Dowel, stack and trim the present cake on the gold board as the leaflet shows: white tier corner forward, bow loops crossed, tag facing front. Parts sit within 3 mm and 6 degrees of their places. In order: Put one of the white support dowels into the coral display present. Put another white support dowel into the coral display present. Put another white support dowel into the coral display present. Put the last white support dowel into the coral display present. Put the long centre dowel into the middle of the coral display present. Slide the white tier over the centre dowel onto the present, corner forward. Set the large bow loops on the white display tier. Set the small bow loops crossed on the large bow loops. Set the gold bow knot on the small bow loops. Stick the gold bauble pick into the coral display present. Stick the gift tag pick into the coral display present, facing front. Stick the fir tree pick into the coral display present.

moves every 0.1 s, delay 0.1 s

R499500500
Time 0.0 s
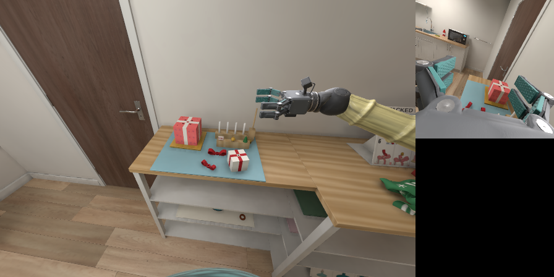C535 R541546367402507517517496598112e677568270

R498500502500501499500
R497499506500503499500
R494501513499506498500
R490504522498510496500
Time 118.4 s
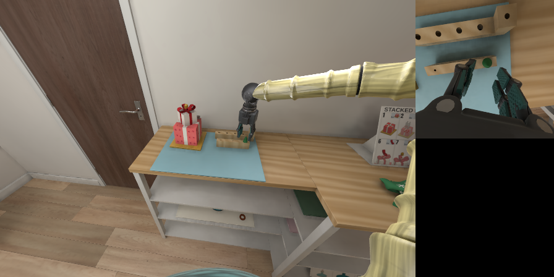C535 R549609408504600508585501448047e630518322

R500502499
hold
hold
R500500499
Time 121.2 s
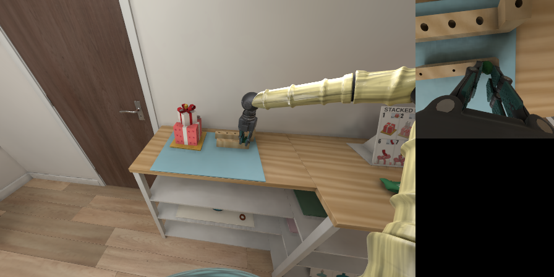C535 R550617409504600508586500449020e629521324

R499494500
R499487500e503499497
R499476499e503496494
R498467499e501490492
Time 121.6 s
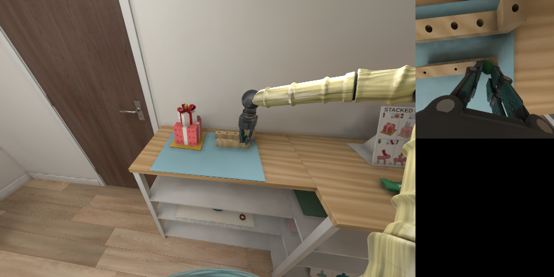C535 R549612408504600508586500449020e630520323

R493461500e496486493
R486460501500502500500e490484497
R475461502500503500500e481481502
R465464501500503500500e473479507
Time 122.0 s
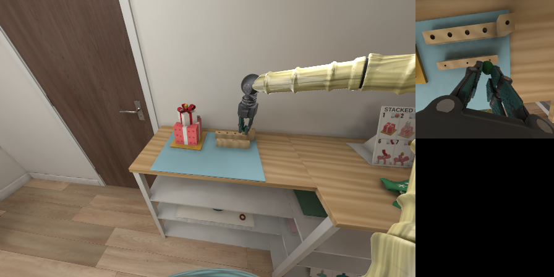C535 R543595409504600508585501447020e625513322

R458467502500503500500e468480510
R455471502500503500500e465482511
R455475502500503500500e464484512
R453476502500504500500e462485512
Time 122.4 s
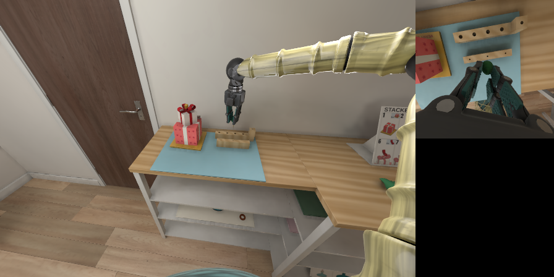C535 R524582410505600508582500443020e611504326

R453478503500504500500e461486512
R452479503500503500500e460487511
R451480502500503500500e459489510
R450482502500503500500e458491510
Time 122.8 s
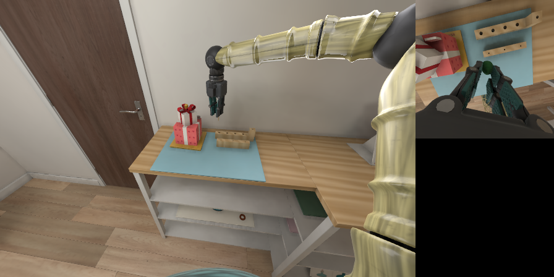C535 R503572411506600507579500439020e593498331

R451484503500503501500e458492509
R450485504500503501500e457494509
R449487504501504500500e455496509
R449489504501504500500e454498508
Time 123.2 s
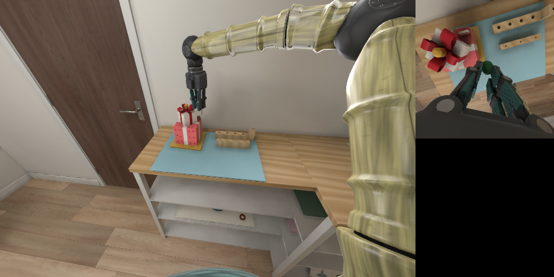C535 R481566413506600507576500435020e573496336

R448490504500503500500e453501508
R449494504500503500500e453504508
R452500506501503501500
R457505506501503501500
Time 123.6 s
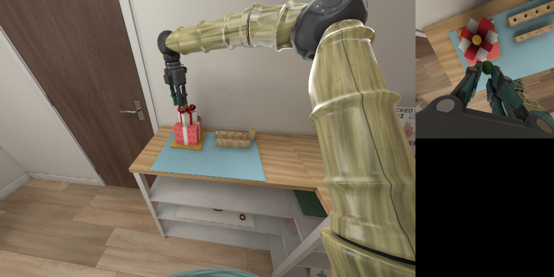C535 R459564415506600506572500431020e552497339

R467512506
R479520506500502500500
R493528507500502500500
R503533507501502501500e503512509
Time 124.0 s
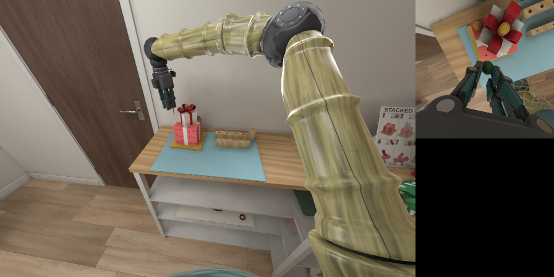C535 R449572418506600506570500429020e542502343

R507530505501502501500e507510508
R506524503500502500500e505508506
R503516502e503506505
R501509502
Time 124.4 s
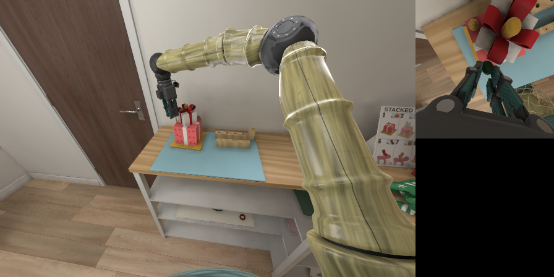C535 R451583420506600506568500427020e544506346

R502504501
R501501499
hold
hold
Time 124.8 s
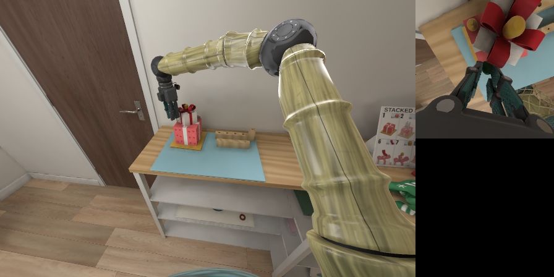C535 R452584420506600506568500427020e544507346

hold
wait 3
R501502500
R501505499
R501507499
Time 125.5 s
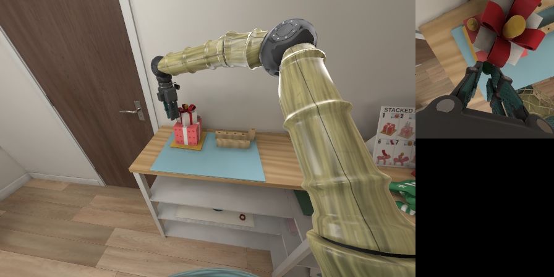C535 R452585420506600506568500427020e544507346

R500507500
R500507500
R500509500
R500517500
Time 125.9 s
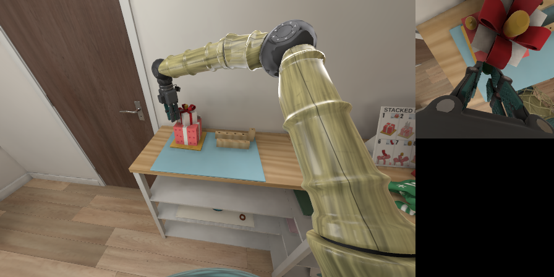C535 R452587420506600506568500427020e544507346

R500525501
R500530502
R501532502
R501533503
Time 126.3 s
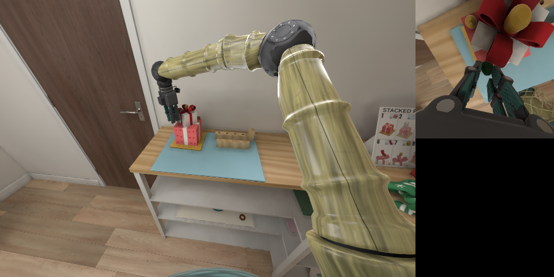C535 R451588421507599509568502427024e543507347

R501533503497500501500
hold
hold
R500498499
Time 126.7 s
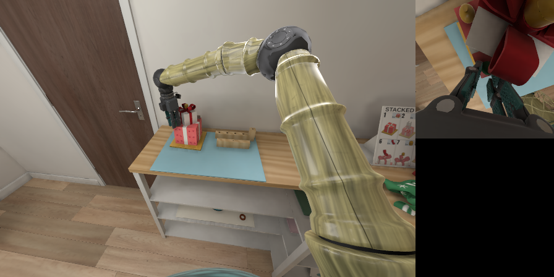C535 R452596420506600506568500427021e544510348

hold
hold
hold
hold
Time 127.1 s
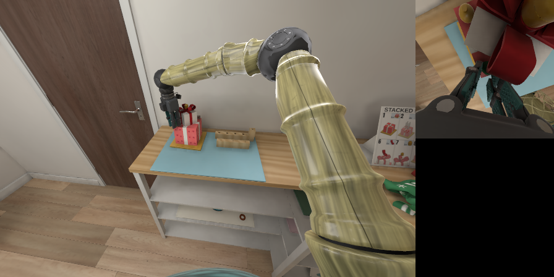C535 R452596420506600506568500427021e544510348

hold
hold
R500499499500500500518
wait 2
R500500500
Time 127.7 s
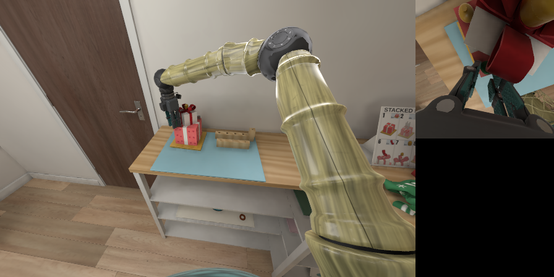C535 R452596420506600506568501427039e544510348

hold
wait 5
R500501500
hold
hold
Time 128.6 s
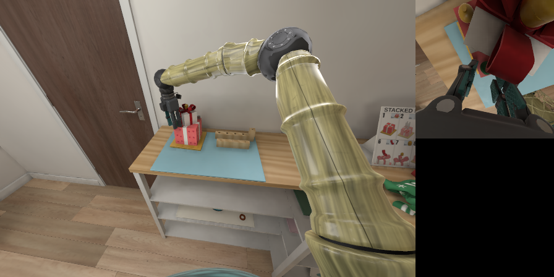C535 R452597420506600506568500427039e544510348

hold
R500495500
R499489499e501498498
R498480498502498498500e499494495
R498474497503495497500
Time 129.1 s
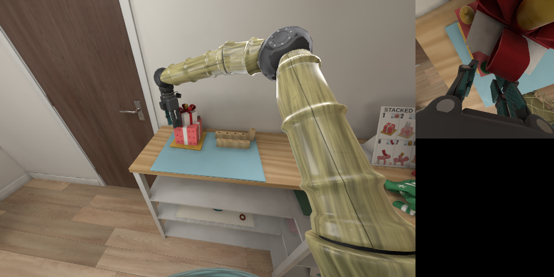C535 R452593420506600506568501427039e544508347

R497470494505491495500
R498469491507488493504
R500469488509487493500
R502469486509486493510
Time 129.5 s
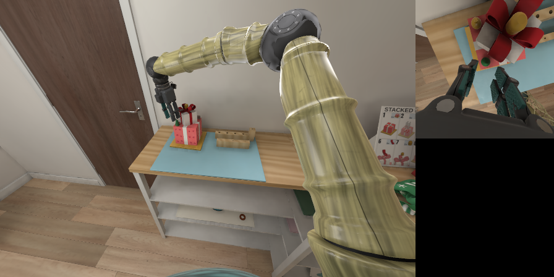C535 R451580417513598517578501438043e543499340

R505470485509486494500e509475480
R506471484509487495509e513476480
R508473483509487495500e515476478
R510474482510487495505e518476476
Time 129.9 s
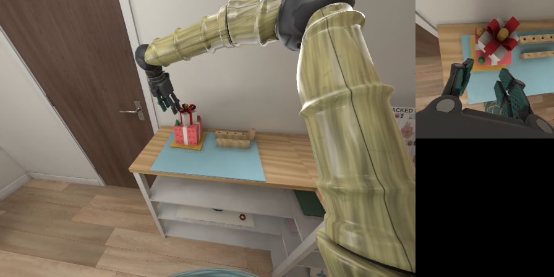C535 R453567410516593533590501456062e548488330

R511475480510487496500e522477475
R512478479510487497500e524479476
R513482481509488497500
R512487482507490498500
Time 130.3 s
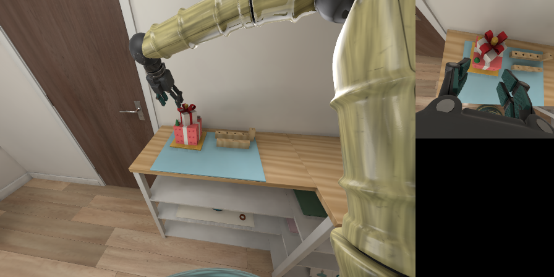C535 R458557402513585550597501475067e558478320

R510494486506492498500
R508499490505494499500
R504502494503496499500
R501503497
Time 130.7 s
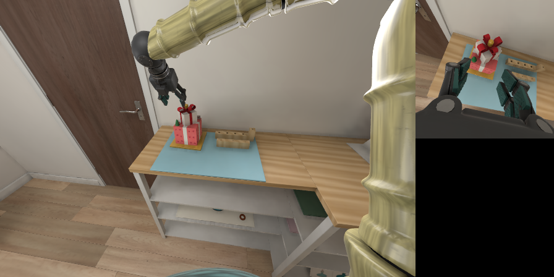C535 R463555396508580559599500486067e564475314

R500503499501499500500
hold
hold
hold
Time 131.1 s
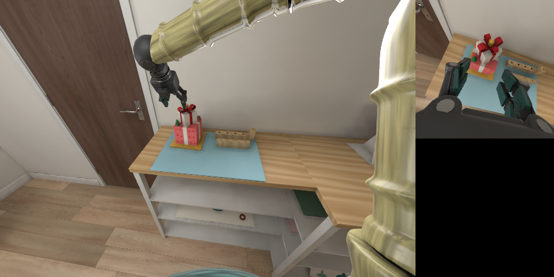C535 R463556396507579560599500488067e564474314

hold
hold
hold
hold
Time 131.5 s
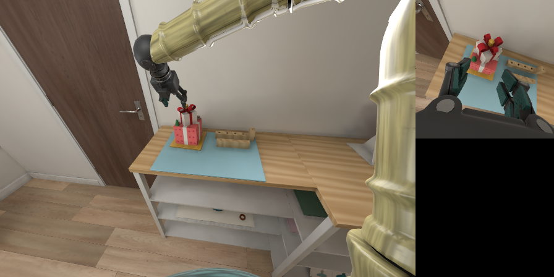C535 R463556396507579560599500488067e564474314

hold
hold
hold
hold
